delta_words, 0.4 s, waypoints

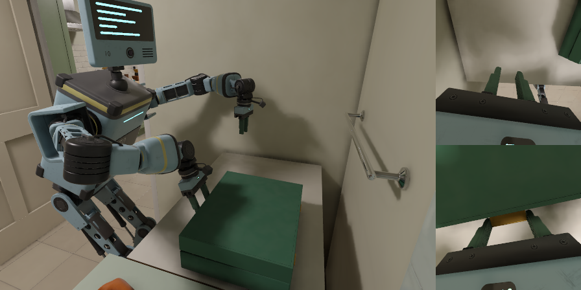R -52 512 739, 35 93 -12, -35 1 -94, 70. L 121 365 1137, 0 100 0, -51 0 -86, 31. Base. Camera 1389, 0 36 93, 100 0 0

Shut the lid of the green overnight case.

R left 2 down 9 away 2 tipaway 1 tipleft 2 close 6 L right 0 B500500500
